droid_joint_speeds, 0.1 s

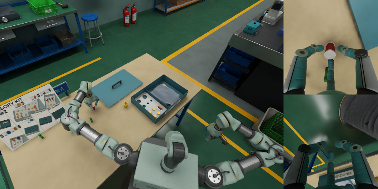R joints 97 64 -75 136 -118 129 118, 330 -280 150, 0 0 -100, 1 100 0, 27, tips 0 -21 146, 19 11 147, -19 11 147. L joints 105 79 -109 75 -119 105 -70, 417 619 49, 0 0 -100, 84 -54 0, 44, tips 0 30 146, 26 -15 147, -26 -14 146. Torso joints 260. Base. Camera -182 113 1062, 63 11 -77, 23 -97 5

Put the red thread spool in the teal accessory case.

[0.00, 0.00, 0.00, 0.00, 0.00, 0.00, 0.00, 0.81, 0.000, 0.000, 0.000, 0.000, 0.000, 0.000, 0.000, 0.000, 0.000, 0.00, 0.00, 0.00, 0.00, 0.00, 0.00, 0.00, 0.73, 0.000, -0.042, 0.000, -0.037, 0.016, 0.007, 0.034, 0.011, -0.001, 0.000, 0.000, 0.000, 0.00]
